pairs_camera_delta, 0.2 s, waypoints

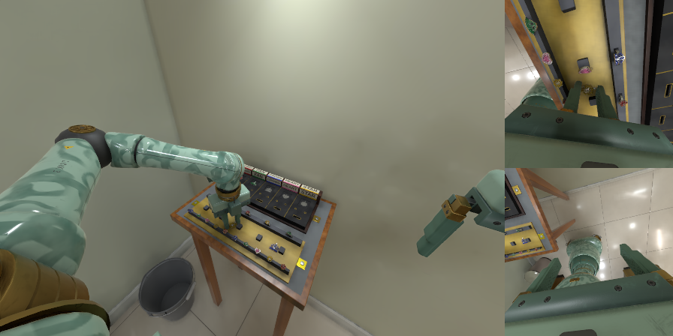R 294 127 208, 0 83 55, 84 30 -45, 110. L -65 172 536, 0 83 55, 86 -28 42, 28. Base. Head 32 34. Camera 435, 0 -83 -55

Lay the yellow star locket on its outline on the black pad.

R: position x=+0 y=+0 z=+0 rotation rx=+0.0 ry=+0.0 rz=+0.0 | L: position x=+0 y=+0 z=+0 rotation rx=+0.0 ry=+0.0 rz=-0.1 grip=-8 | base forward=+0 left=+0 turn_left=+0.0
